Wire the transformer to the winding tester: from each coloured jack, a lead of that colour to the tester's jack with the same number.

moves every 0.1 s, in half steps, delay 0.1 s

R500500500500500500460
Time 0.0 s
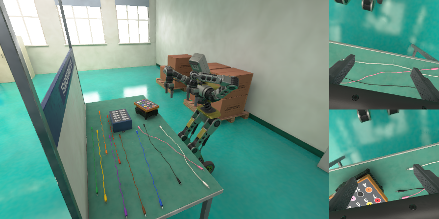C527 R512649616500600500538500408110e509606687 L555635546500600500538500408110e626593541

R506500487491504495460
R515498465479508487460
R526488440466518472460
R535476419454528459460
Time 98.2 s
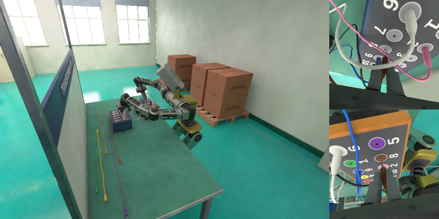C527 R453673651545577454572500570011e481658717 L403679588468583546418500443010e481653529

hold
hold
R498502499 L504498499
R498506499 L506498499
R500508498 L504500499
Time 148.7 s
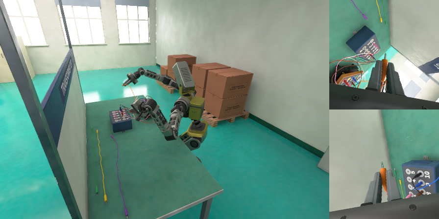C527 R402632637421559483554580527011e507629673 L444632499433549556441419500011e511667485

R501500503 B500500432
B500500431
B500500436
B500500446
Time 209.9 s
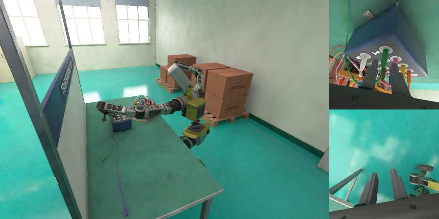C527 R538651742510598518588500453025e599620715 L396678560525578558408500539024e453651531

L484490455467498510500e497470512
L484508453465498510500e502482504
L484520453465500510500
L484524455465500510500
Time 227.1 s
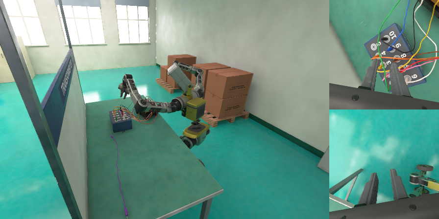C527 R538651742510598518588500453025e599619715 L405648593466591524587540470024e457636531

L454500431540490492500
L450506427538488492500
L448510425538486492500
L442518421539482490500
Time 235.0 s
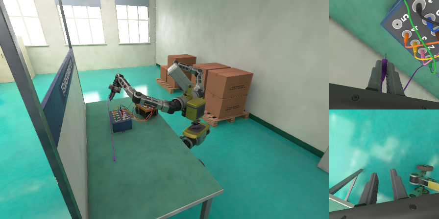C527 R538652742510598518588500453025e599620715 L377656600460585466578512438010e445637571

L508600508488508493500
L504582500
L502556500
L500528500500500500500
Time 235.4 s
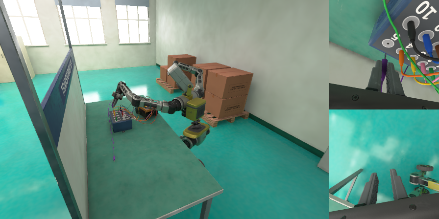C527 R538652742510598518588500453025e599620715 L379674603462583459573500432010e442645569

hold
hold
L500500500
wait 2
L502506498
L504510498
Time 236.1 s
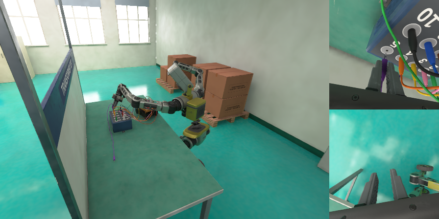C527 R538652742510598518588500453025e599620715 L379679603462583459573500432010e442647569

L502512498
L500510498
L500510500
L500510500
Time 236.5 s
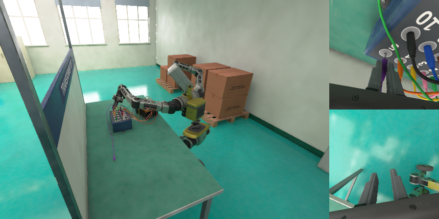C527 R538652742510598518588500453025e599620715 L379681602462583458573500432010e442648568

L500512500
L502514502
hold
hold
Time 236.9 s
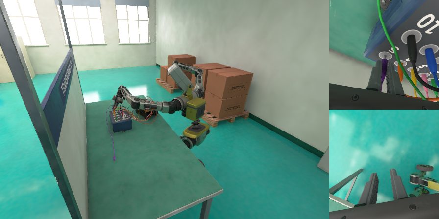C527 R538651742510598518588500453025e599620715 L379683602461582458573500432010e442649567

hold
L502510500502500496500
L502516500
L502524502502500496500
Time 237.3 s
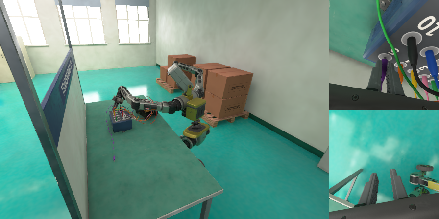C527 R538652742510598518588500453025e599620715 L379684602461583459573500432010e442649567

L504532502504500494500
L504532504
L504530504
hold
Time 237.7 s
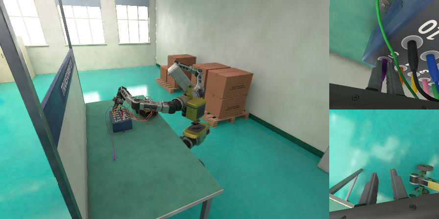C527 R539651741510598518588500453025e599620715 L379686602461583459574502432010e442650567

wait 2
L502518500500500494500
L502508500498500496500
L500502500
L500498500
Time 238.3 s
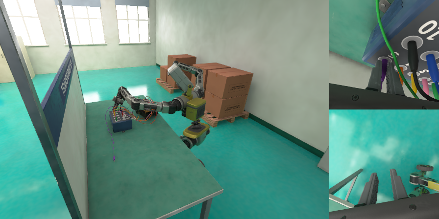C527 R538652742510598518588500453025e599620715 L379686602461582459574501432010e442651567

hold
L500496500500500500500
hold
hold
L500498500500500500514
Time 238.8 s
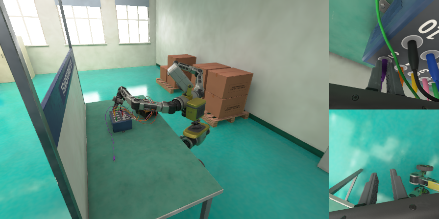C527 R538651742510598518588500453025e599620715 L379686602462583459573500432010e442650567

L498500500
hold
L500498502
L508474508e502482508
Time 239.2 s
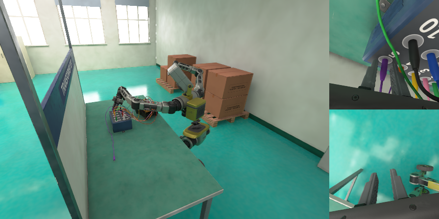C527 R538651742510598518588500453025e599620715 L379686602462583459574500432024e442650567

L517444517e503468514
L521412519498502496500
L517392511494506492500
L503390478487518483500
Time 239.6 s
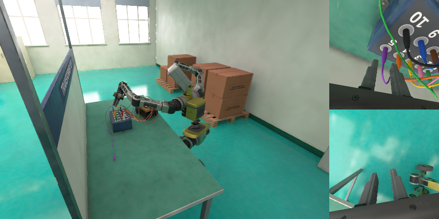C527 R538651742510598518588500453025e599619715 L382672605463583458573498431024e443645570

L487404439479528473500
L483432403478534469500e513460477
L486458385480538469500e511472445
L491478373482538471500e508488422
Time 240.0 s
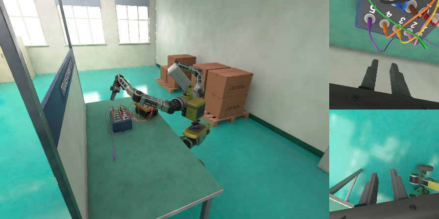C527 R538652742510598518588500453025e599620715 L380653591470584454554475420024e445635572

L495492372481538473500e509502412
L497498372483538475500e513510411
L499500372485538475500
L501500372485536475500
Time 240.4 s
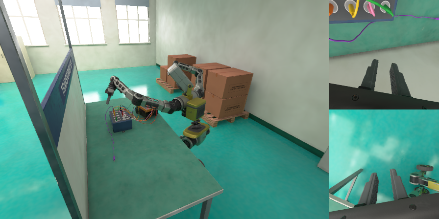C527 R538651742510598518588500453025e599620715 L379652567473584452528459413024e447634554

L501500372485536475500
L499500372485538473500
L499500372485538473500
L499500372485536473500
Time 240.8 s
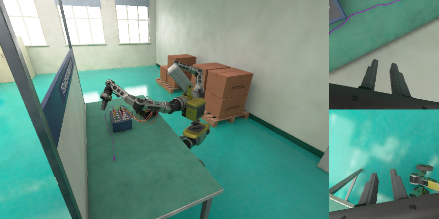C527 R538651742510598518588500453025e599620715 L379652536476584451491447416024e451638540

L501500372485536473500
L501502372485538473500
L503504372485538473500
L507512372486538469500
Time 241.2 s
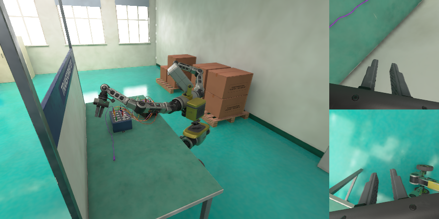C527 R538652742510598518588500453025e599620715 L379652508479583449458445428024e454640533

L511520374484538465500
L518532385482538461500
L527544401480534459500
L538560426480528457500
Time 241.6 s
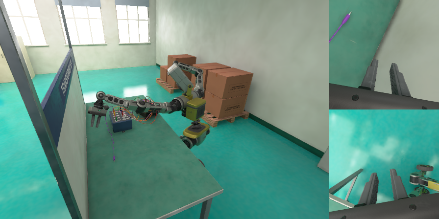C527 R538652742510598518588500453025e599620715 L383658483486582445427454449024e455639533

L547574454480522457500
L551586489482512459500
L555590513484506463500
L559592529482502465500
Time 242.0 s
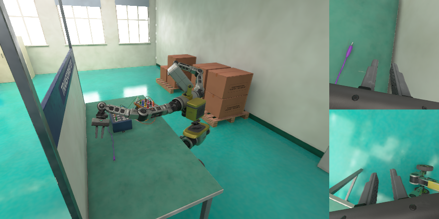C527 R538651741510598518588500453025e599620715 L393674475503576435410474465024e459651523

L562596539482498467500
L560596543484496469500
L556588539488496469500
L546570531491496475500e506500492
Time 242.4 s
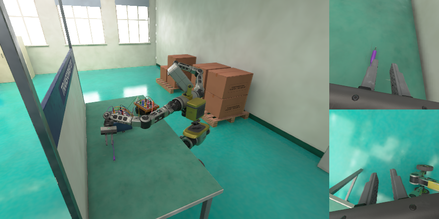C527 R538651742510598518588500453025e599620715 L406694483520563425406491467024e466663515

L533550522493496484500e502492498
L517526513496498492500e498492500
L504510506
hold
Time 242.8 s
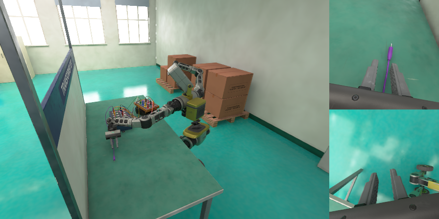C527 R538651742510598518588500453025e599620715 L412703487528557423406500466024e467663515

hold
hold
hold
L501502484500502500497
L504506468500504500497
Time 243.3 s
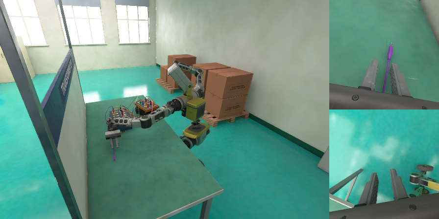C527 R538652742510598518588500453025e599620715 L412703487528558423406500466024e466663515

L507512448500504500500
L507514438500504500500
L507518440500504500500
L507520450500504500500
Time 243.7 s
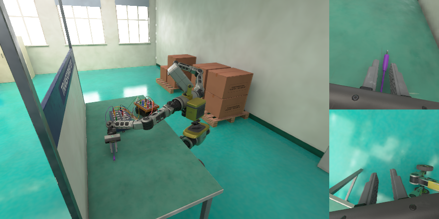C527 R538652742510598518588500453025e599620715 L413706476526558423405500469021e470664512

L504524470500504500500
L501526488
L498522498
L500514502
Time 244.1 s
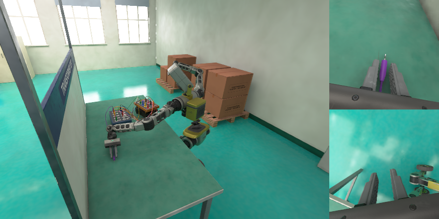C527 R538652742510598518588500453025e599620715 L414711470524558422404500471021e471665511

L500508502
hold
hold
hold
L500502500500500500479
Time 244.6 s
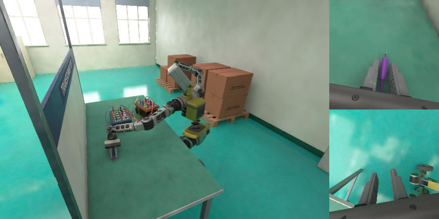C527 R538652742510598518588500453025e599620715 L413712470524557422404500471021e470664511

hold
hold
hold
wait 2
L495474510504502504500
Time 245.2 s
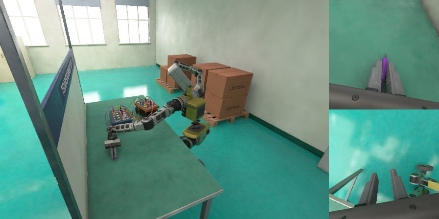C527 R538652742510598518588500453025e599620715 L414712470524557422404500471010e470664511

L493444522508504508500
L490418534511508519500
L490408542515512527500
L490408542516514531500e529518484
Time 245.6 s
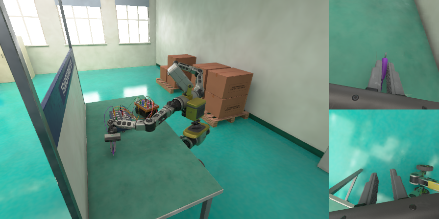C527 R538652742510598518588500453025e599620715 L412700476514564425403492475010e474665509

L488412539516516531500
L488416539516516531500
L488416541516516533500
L488418539516514533500
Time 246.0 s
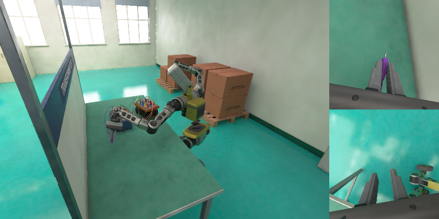C527 R538652742510598518588500453025e599620715 L409681484490574433405472484010e479668506

L488420539514514533500
L486420541514516533500e490508507
L488418541514516533500
L488418539514516533500
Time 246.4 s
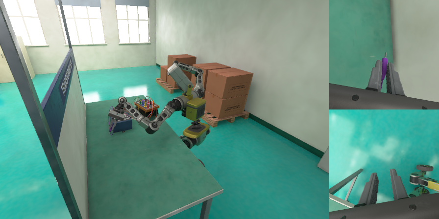C527 R538651742510598518588500453025e599620715 L407663493464575445413451490010e479669506

L488418539514516533500
L486420539512516533500
L486420541512514535500
L488418541512514535500
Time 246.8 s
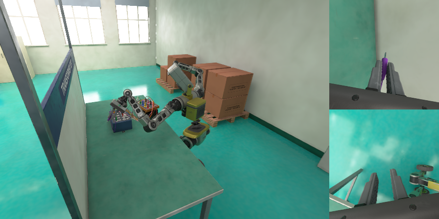C527 R538652742510598518588500453025e599619715 L404646502440568457427432494010e475668508

L488418539512516535500
L488418539512516535500
L488420539512514535500
L488420541510514535500
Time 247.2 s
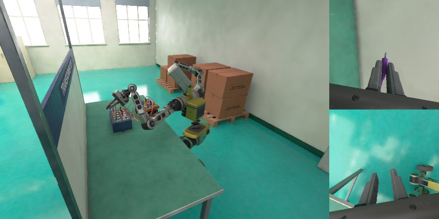C527 R538651742510598518588500453025e599620715 L401628510421554471446416494010e472665510

L488420541510514537500
L488418541510514537500
L490418546512514537500
L495418552518512535500
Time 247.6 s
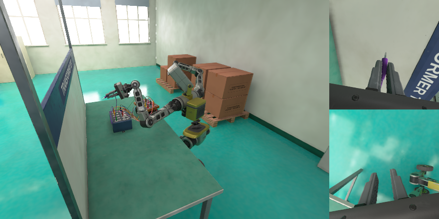C527 R538651742510598518588500453025e599620715 L399613518408535482466406492010e469661512

L501418560524512533500
L506418570532512530500
L514422581539512526500
L525430589547512521500
